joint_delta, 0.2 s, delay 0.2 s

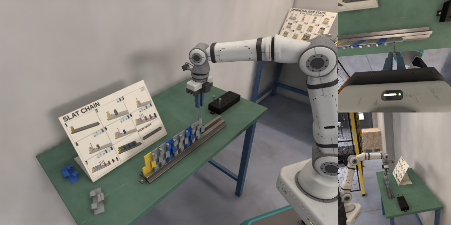R joints 43 16 86 0 79 21, 435 -353 227, 0 0 -100, -90 -43 0, 11. Torso joints 382. Base. Camera 766 409 782, -20 -79 -58, -96 29 -6

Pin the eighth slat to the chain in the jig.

R500506535500459500489 B500500500
